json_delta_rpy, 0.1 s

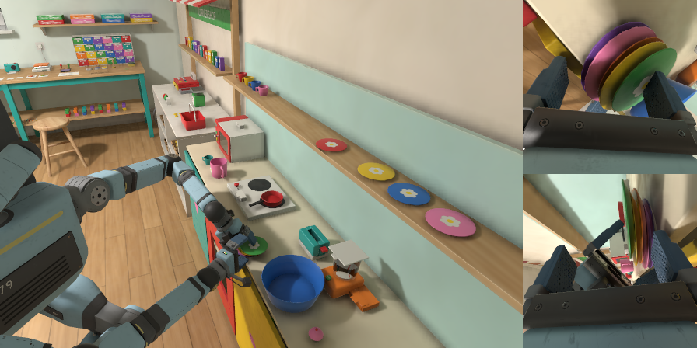R 541 446 57, 25 97 2, 0 2 -100, 94. L 513 502 20, 55 12 -83, 81 18 56, 94. Camera 932 -343 872, -33 80 -50, 93 38 1

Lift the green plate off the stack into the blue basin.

{"left": {"position": {"x": -4.8, "y": -1.1, "z": -1.2}}}
